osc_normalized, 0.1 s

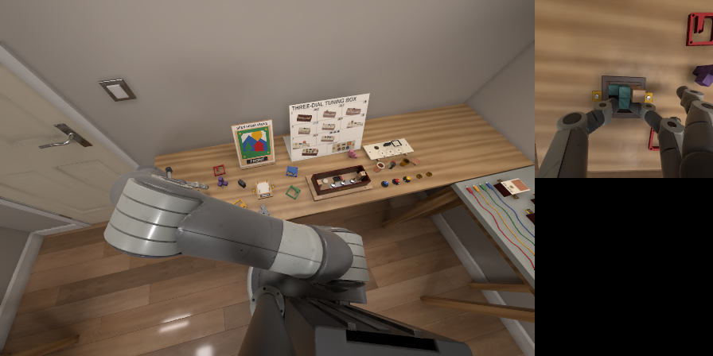R 299 575 58, 20 1 -98, 30 -95 5, 13, tips 0 -19 176, 30 95 176, 0 17 178, -30 95 176. Base. Camera 5 163 841, 48 4 -87, 9 -100 0

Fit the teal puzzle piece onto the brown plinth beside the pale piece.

[0.000, 0.000, 0.000, 0.000, 0.000, 0.000, 1.00, 0.000, -0.042, 0.013, 0.000, 0.000, 0.000, 0.000, 0.060, 0.025, 0.000, 0.000, 0.000, 0.000, 0.000, 0.000]
